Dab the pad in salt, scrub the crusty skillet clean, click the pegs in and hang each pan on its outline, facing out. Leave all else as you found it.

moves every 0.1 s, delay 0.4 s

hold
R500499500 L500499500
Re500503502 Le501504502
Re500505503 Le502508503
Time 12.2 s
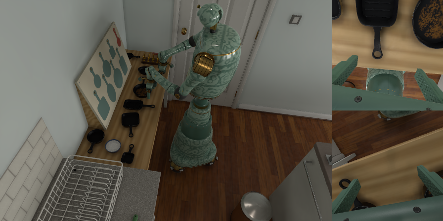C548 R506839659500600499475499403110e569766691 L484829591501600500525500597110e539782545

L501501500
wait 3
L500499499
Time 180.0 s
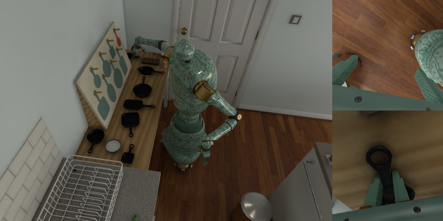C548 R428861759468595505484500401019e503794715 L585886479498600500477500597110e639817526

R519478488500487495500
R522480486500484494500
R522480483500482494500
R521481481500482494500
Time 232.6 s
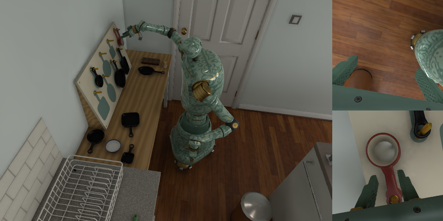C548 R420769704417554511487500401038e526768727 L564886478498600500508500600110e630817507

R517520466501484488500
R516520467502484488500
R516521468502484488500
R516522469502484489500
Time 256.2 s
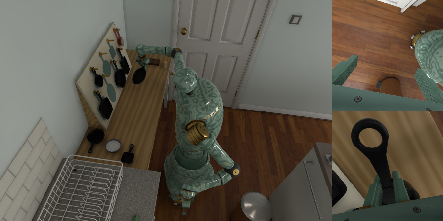C548 R463822660507599515591500459019e531768644 L548886390498600500509500600110e614817419

R487487482506482500500
R487487482506482500500
R486487482506482500500
R486487483506483501500
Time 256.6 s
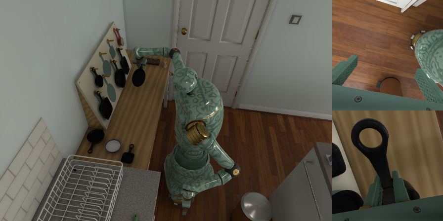C548 R457818653504596528599500484019e527768644 L548886390498600500509500600110e614817419

R486487483506483501500
R485488482506482502500
R485488482506482502500
R485488482506482503500
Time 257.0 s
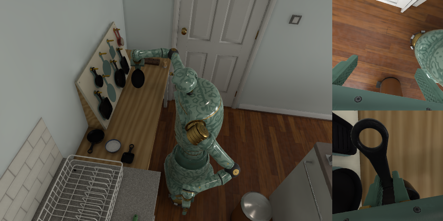C548 R451813646496592538599500511019e524769643 L548886390498600500509500600110e614817419

R484488482506482503500
R484488482506482503500
R484488482505482503500
R484487482505482504500
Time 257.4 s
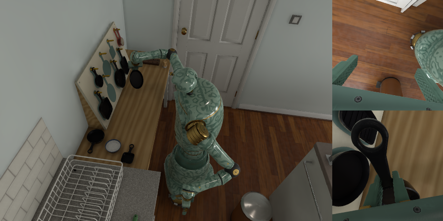C548 R445809639482588545593500537019e521769642 L548886390498600500509500600110e614817419

R484487481505482505500
R483488481505482505500
R483488482504482505500
R483488482504481505500
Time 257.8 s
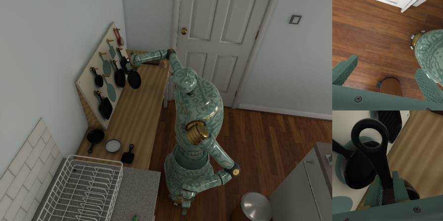C548 R437805632465582546580500560019e519769642 L548886390498600500509500600110e614817419

R484487481504481505500
R483487481503482505500
R483487481502482506500
R483487482502482506500
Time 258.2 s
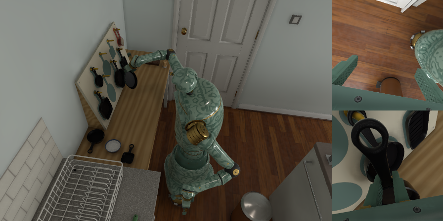C548 R430801624447575540561500579019e519769642 L548886390498600500509500600110e614817419

R484487482502482506500
R485487483502483506500
R489490487501487505500
R493492492500492503500
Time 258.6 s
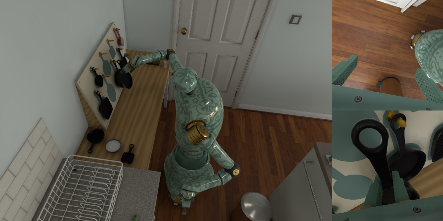C548 R422797616432568527537500593019e519769642 L548886390498600500509500600110e614817419

R497495496500496501500
R500496498
hold
hold
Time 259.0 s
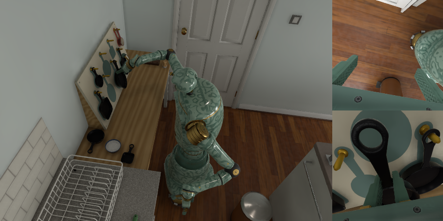C548 R415794610423562513516500599019e519769642 L548886390498600500509500600110e614817419

hold
hold
hold
R502497500
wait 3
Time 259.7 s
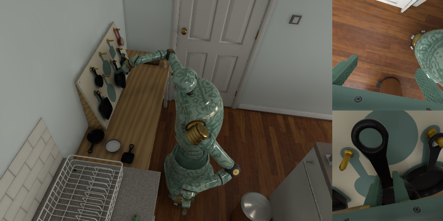C548 R415793610422562511514500599019e519769642 L548886390498600500509500600110e614817419

R501503491
R501510483
R501516474
R500518470500500499500
R500521467
R499520468500499499500
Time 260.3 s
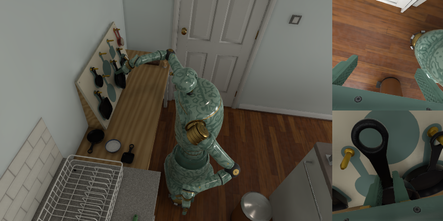C548 R415795606422562511514500599019e517770641 L548886390498600500509500600110e614817419

R495517476
R490512484
R486508494
R483504500
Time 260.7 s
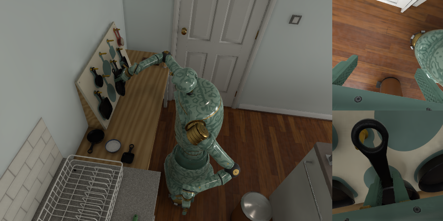C548 R414805593423562511514500599019e509774638 L548886390498600500509500600110e614817419

R481502503
R481502503
R486503502
R491503502
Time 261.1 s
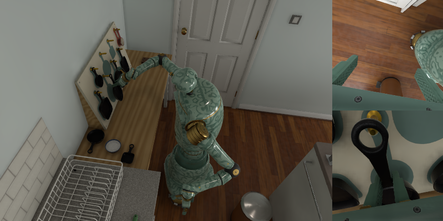C548 R408810590423563511513500599019e502777634 L548886390498600500509500600110e614817419

R497501501
hold
hold
R501500500500500500519
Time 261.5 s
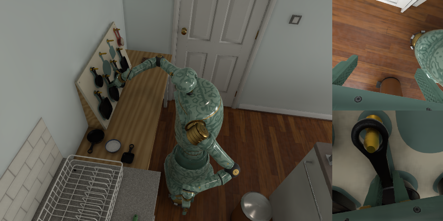C548 R401812591423562511513500599019e499778632 L548886390498600500509500600110e614817419

hold
hold
hold
R505497499
